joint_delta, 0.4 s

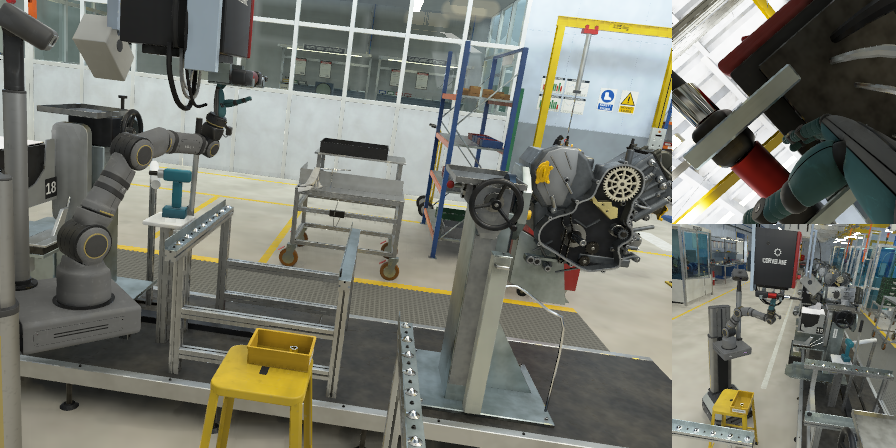R joints -14 24 12 73 12 -90 -71, 547 113 1470, 56 -59 58, -40 42 82, 80, tips 13 -7 104, 17 85 105, 3 85 106. Torso joints 527. Camera -367 -1434 1510, 64 73 -24, 76 -64 12

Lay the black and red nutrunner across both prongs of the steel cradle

R525525517590516403538501t500500500i500499500m500499500
